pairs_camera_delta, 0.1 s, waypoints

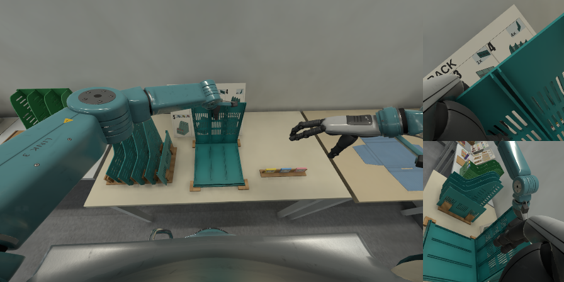R 298 14 417, -15 51 84, -88 -47 13, 96, tips 15 -12 123, 21 106 124, 4 106 125. L 21 -117 667, 11 60 79, 4 79 -61, 0, tips 16 -36 124, 22 -49 125, 4 -50 125. Base. Camera 680, 0 -60 -80

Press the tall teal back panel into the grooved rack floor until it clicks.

R: position x=+0 y=+0 z=+0 rotation rx=-0.3 ry=+0.5 rz=+0.7 | L: position x=+0 y=-2 z=-1 rotation rx=+0.5 ry=+0.0 rz=+0.4 thumb thumb_x=+2 thumb_y=-19 thumb_z=-7 index index_x=-2 index_y=+10 index_z=-4 middle middle_x=+1 middle_y=+6 middle_z=-3 | base forward=+0 left=+0 turn_left=+0.0
